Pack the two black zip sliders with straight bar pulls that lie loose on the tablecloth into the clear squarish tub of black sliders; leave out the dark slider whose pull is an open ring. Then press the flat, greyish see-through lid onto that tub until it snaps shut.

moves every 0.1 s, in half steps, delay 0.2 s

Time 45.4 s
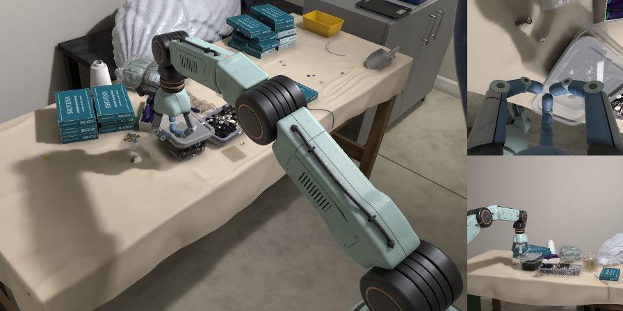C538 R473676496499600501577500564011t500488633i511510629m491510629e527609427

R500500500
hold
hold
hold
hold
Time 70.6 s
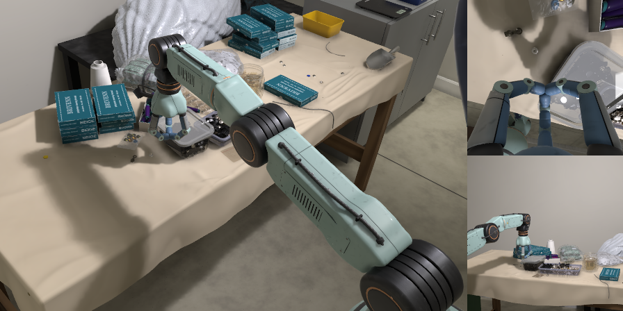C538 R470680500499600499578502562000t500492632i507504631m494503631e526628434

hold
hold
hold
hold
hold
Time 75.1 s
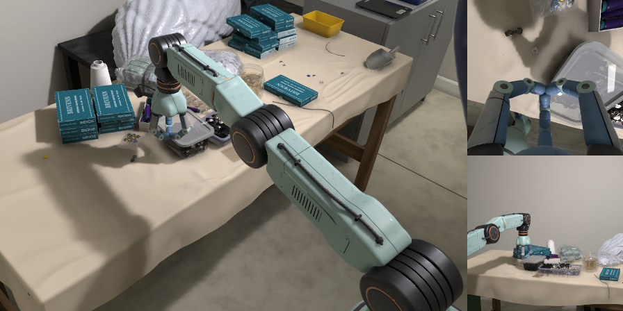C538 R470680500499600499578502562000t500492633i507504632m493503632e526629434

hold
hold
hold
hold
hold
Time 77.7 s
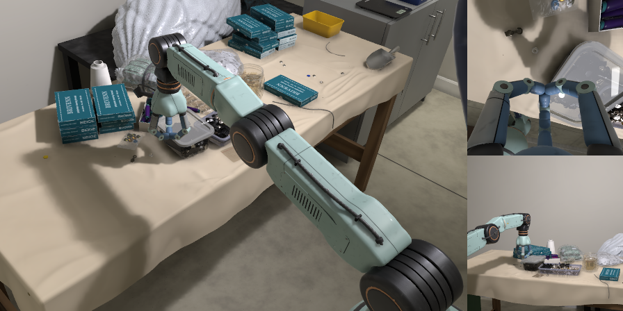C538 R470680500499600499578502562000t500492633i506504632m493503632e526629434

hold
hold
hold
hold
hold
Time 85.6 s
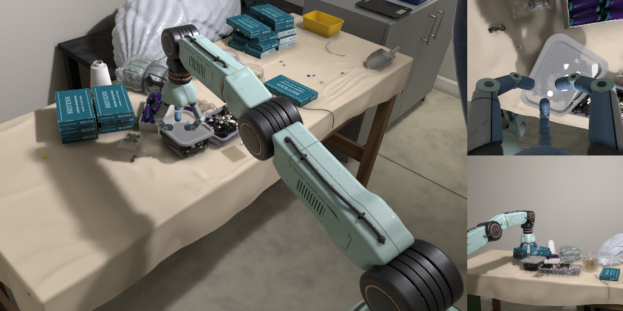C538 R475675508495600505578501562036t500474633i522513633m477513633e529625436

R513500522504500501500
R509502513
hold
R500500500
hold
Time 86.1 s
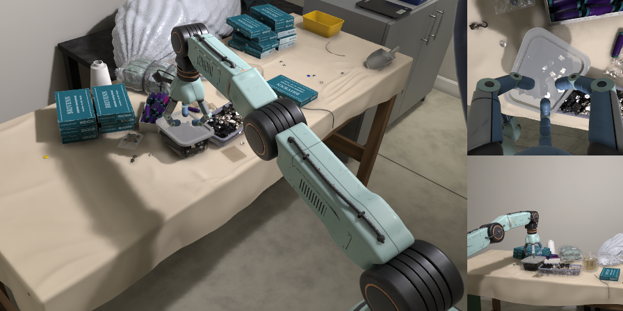C538 R479676514495600508578499562036t500474633i522513633m478513633e532627439

hold
hold
hold
hold
hold
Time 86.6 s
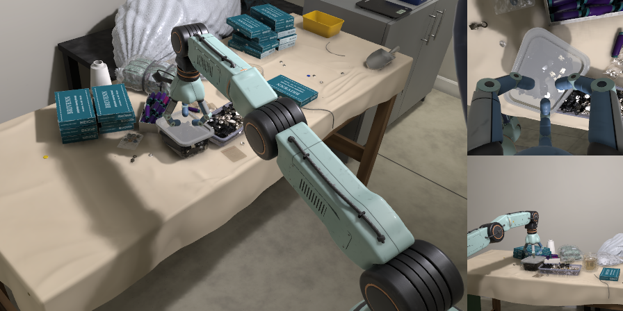C538 R479676514495600508578499562036t500474633i522513633m478513633e532627439

hold
hold
hold
hold
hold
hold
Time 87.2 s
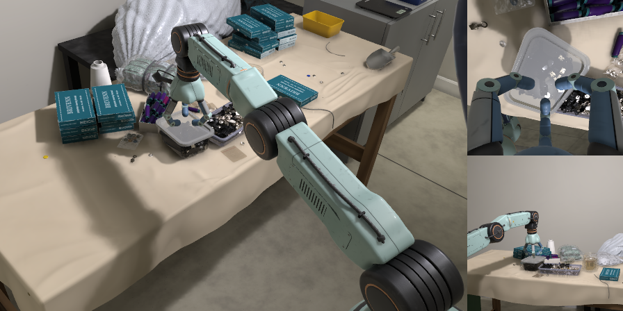C538 R479676514495600508578499562036t500474633i522513633m478513633e532627438

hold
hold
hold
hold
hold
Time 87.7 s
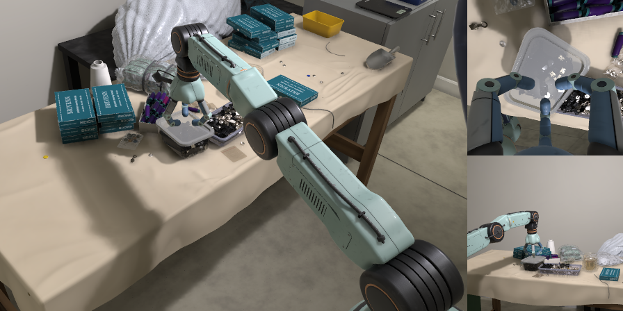C538 R479676514495600508578499562036t500474633i522513633m478513633e532627438

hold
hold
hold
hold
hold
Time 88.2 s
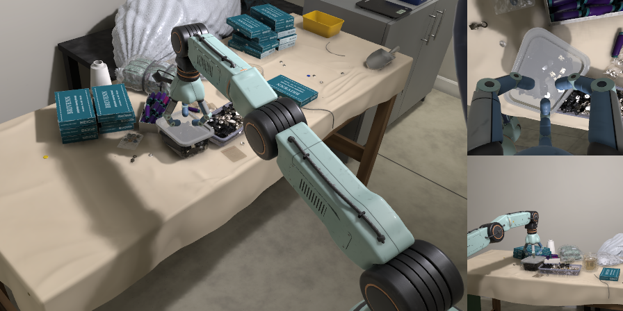C538 R479676514495600508578499562036t500474633i522513633m478513633e532627438

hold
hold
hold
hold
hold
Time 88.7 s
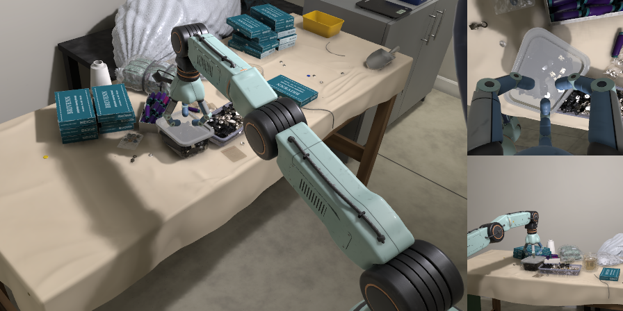C538 R479676514495600508578499562036t500474633i522513633m478513633e532627438

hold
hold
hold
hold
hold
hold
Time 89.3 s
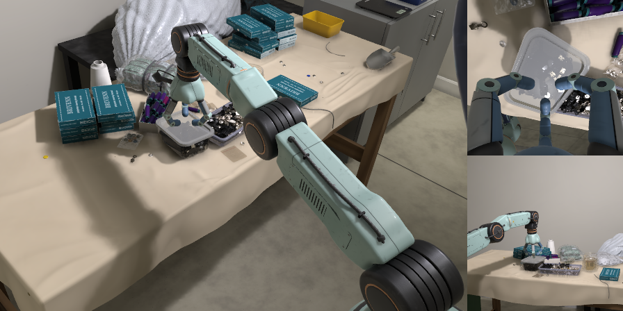C538 R479676514495600508578499562036t500474633i522513633m478513633e532627438

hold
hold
R497512503
R495526505501500502500
R495530505
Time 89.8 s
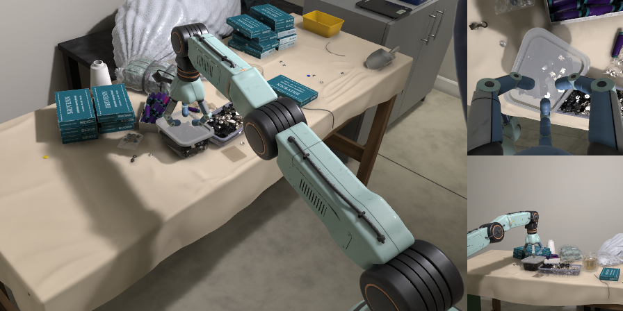C538 R479676514495600508578499562036t500474633i522513633m478513633e532627438

R498522501
R497522503
R498526501499500498500
R498532501
R497538503t500500501m499500503
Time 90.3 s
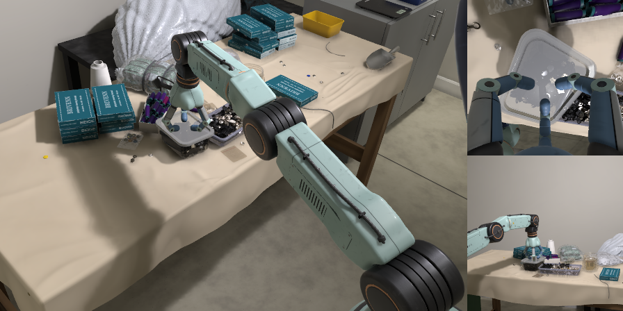C538 R478681515494599509578500562036t500474632i522513633m478513631e531627438

R497546503499500498500
R497554503m499500505
hold
R497554503m498500506
Rt500501501i497500500m498500504
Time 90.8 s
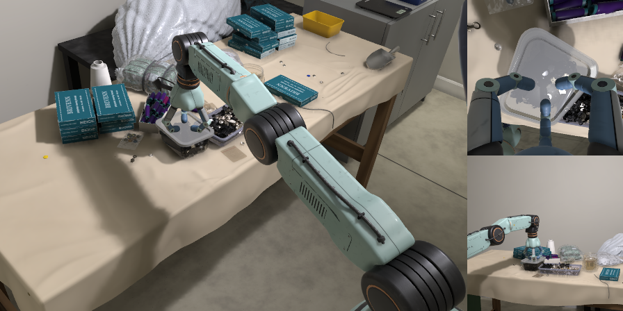C538 R479682514493599507579501562035t500474631i523513632m479513629e532630439

R495554505t500503500i494498498m501499502
Rt500504499i493497497m502498501
Rt500504500
Ri496499500
R495538505
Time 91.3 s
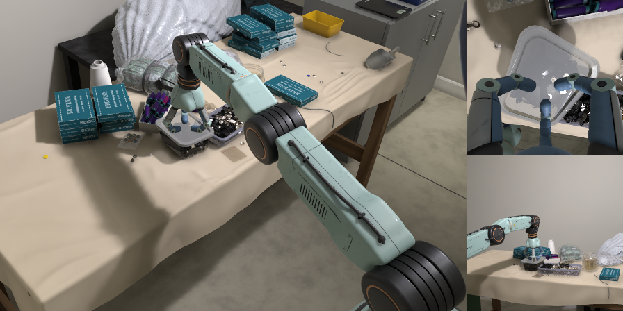C538 R479682514493600507579501562031t500477629i520511630m480512627e532630439

R497522505502500499500
R497506503
R500488502t500499503i500500501m499499504
R500474502504500501500t500498502i502501501m499499503
R502462499t500495503i506503503m496502504
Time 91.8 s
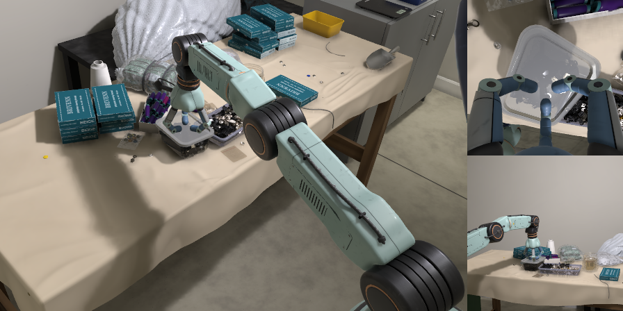C538 R479682514494600507578500562026t500479629i517510630m482512627e532626438

R503470497t500496502
R500488500m497502502
R500498502
hold
hold
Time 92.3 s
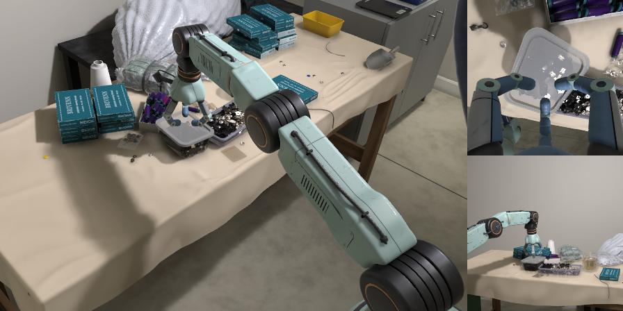C538 R479676514493599509578500562035t500474633i522513632m478513633e532621437

hold
hold
hold
hold
hold
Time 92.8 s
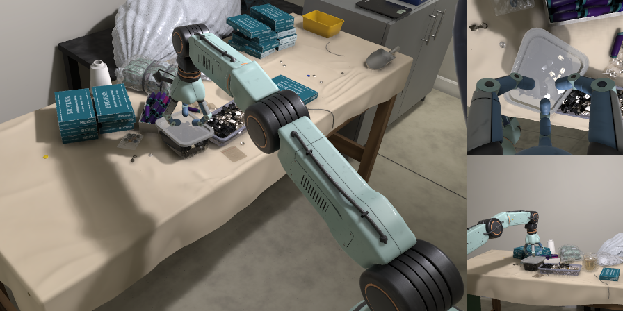C538 R479676514493599509578500562036t500474633i522513633m477513633e532621437

hold
hold
hold
R500480500t500495500i504503500m496502500
R500460498502500500500t500491506i515509513m485508513
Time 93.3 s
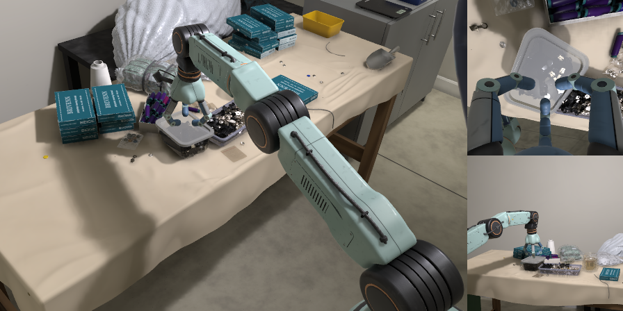C538 R479676514493599509578500562036t500474633i522513633m477513633e532621437

R506442491503500503500t500486512i514508513m486508513
R513432481507500504500t500488511
R520430470513500507500
R527438459514500510500t500495503
R530440456516500510500t500498501
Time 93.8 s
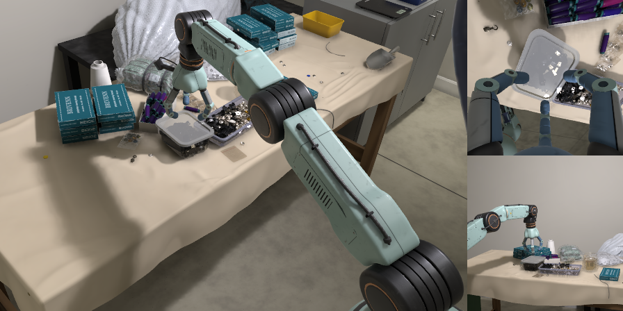C538 R481664512492599512578499562066t500461643i536521645m463521645e533610432

R530442454516500510500t500500499
R526454461512500509500t500500499
R519468472509500506500
R510482486505500503500t500499501
R503494495
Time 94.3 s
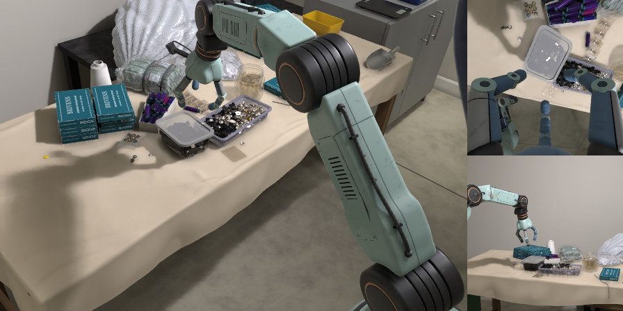C538 R488648501482595526578498562069t500458645i537521646m463521646e542580410

hold
R500502500
hold
hold
hold
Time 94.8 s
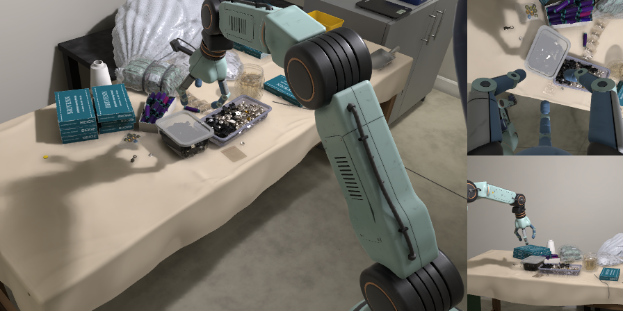C538 R489646499480594528579498562070t500457646i537521646m463521646e543576407

hold
hold
hold
hold
hold
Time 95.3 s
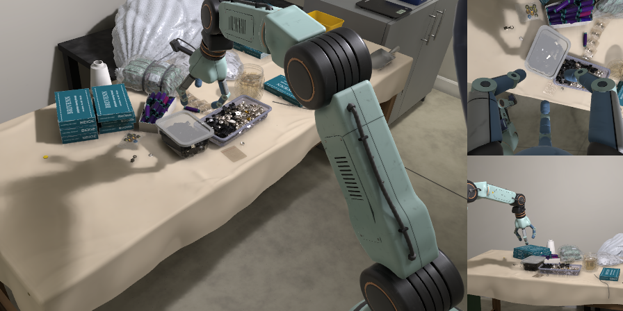C538 R489646499480594528579498562070t500457646i537521646m463521646e543576407

hold
hold
hold
hold
hold
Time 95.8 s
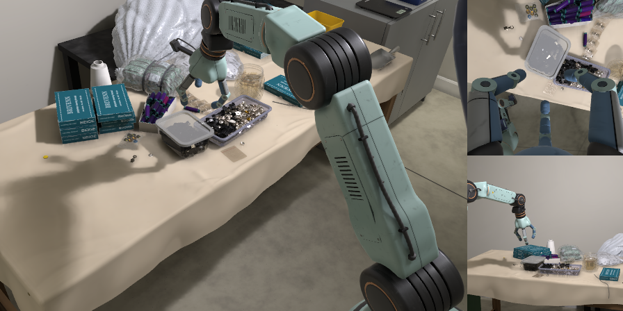C538 R489646499480594528579498562070t500457646i537521646m463521646e543576407

hold
hold
hold
hold
hold
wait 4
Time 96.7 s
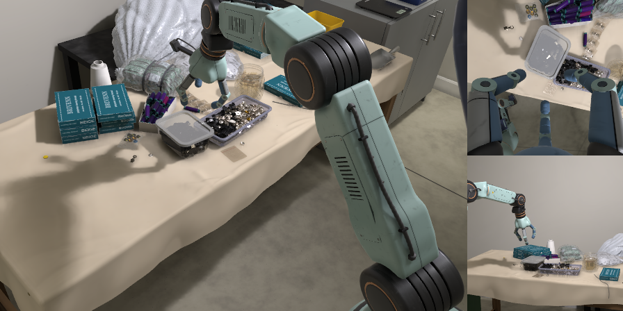C538 R489646499480594528579498562070t500457646i537521646m463521646e543576407

hold
hold
hold
hold
hold
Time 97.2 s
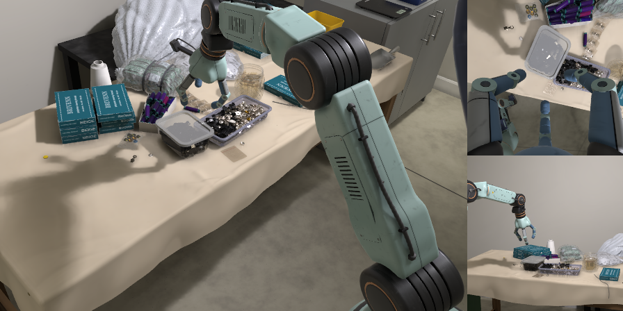C538 R489646499480594528579498562070t500457646i537521646m463521646e543576407

hold
hold
hold
hold
hold
hold
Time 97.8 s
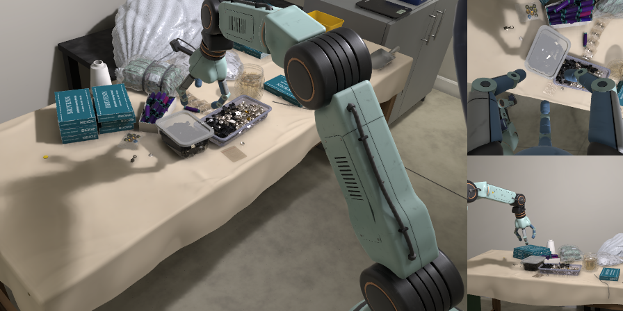C538 R489646499480594528579498562070t500457646i537521646m463521646e543576407

hold
hold
hold
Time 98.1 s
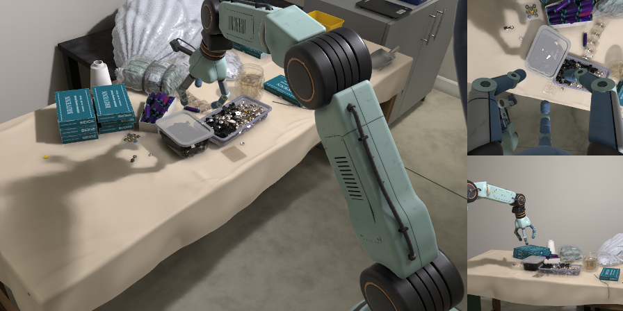C538 R489646499480594528579498562070t500457646i537521646m463521646e543576407

hold
hold
hold
hold
hold
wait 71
done
